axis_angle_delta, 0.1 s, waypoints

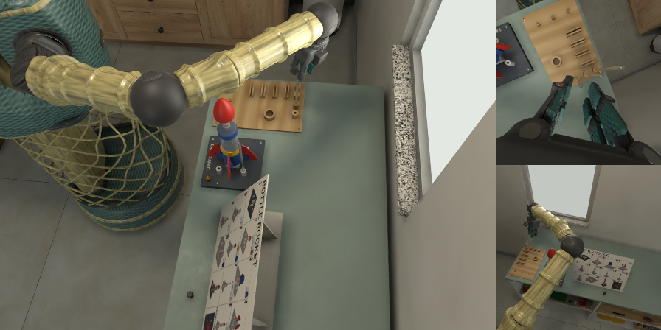R 817 -260 217, -12 17 -98, 83 56 0, 29. Base. Camera 577 -1101 1236, 2 47 -88, 99 -16 -6

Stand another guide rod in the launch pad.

position: 0.0 0.0 -1.1; rotation: -0.02 0.47 -0.88 0.3
base: 0.0 0.0 0.0
